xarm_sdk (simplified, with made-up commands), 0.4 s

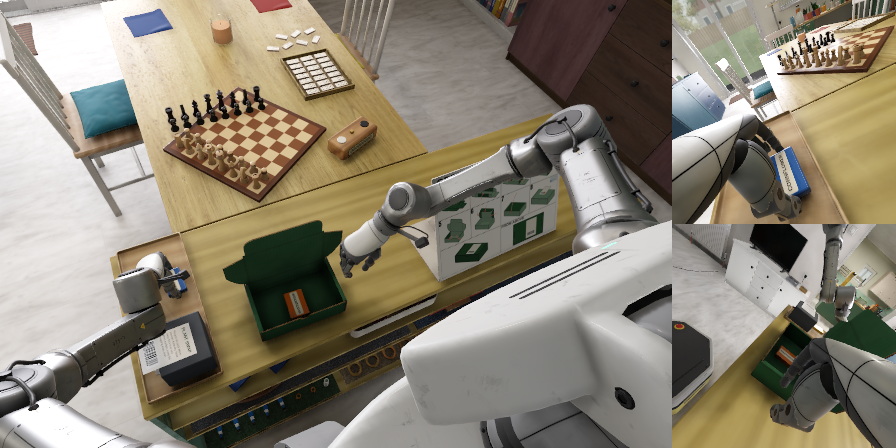R 498 -145 844, 0 0 -100, 0 100 0, 15, tips 15 29 134, 17 73 135, 7 47 80, -11 44 71. L 693 276 771, 1 -20 -98, -100 -6 0, 43, tips 12 -10 134, 16 -92 135, 7 -48 74, -11 -43 66. Base. Camera 73 176 1779, 50 -29 -82, -43 -90 6
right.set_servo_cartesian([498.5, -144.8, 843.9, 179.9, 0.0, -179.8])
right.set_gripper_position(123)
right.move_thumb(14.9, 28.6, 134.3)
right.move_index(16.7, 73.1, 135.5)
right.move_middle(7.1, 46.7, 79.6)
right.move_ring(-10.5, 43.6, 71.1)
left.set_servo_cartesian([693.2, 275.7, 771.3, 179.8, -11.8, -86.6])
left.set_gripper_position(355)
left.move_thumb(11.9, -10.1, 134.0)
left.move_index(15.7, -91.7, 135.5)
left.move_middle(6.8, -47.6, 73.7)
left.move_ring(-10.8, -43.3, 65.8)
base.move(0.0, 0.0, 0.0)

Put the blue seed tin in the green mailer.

right.set_servo_cartesian([498.3, -144.6, 844.0, 179.9, 0.0, -179.8])
right.move_thumb(15.0, 29.0, 133.8)
right.move_index(16.9, 73.3, 134.7)
right.move_middle(6.7, 47.1, 79.0)
right.move_ring(-10.6, 43.7, 71.0)
left.set_servo_cartesian([693.4, 275.8, 788.1, 179.8, -11.8, -86.6])
left.set_gripper_position(233)
left.move_thumb(12.9, -32.9, 131.9)
left.move_index(17.3, -68.9, 133.4)
left.move_middle(6.8, -47.6, 69.0)
left.move_ring(-10.8, -44.5, 61.4)
base.move(0.0, -0.1, 0.0)
